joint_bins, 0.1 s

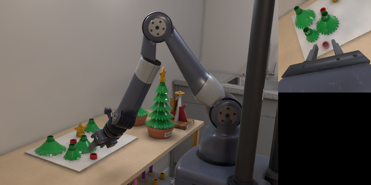R joints -28 46 111 -116 30 -30, 519 128 65, 69 -15 -71, -22 -98 0, 48. Torso joints 566. Base. Camera -239 1067 588, 50 -83 -24, -85 -52 3

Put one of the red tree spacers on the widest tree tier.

129 133 125 122 129 133 112 128 128 128 128
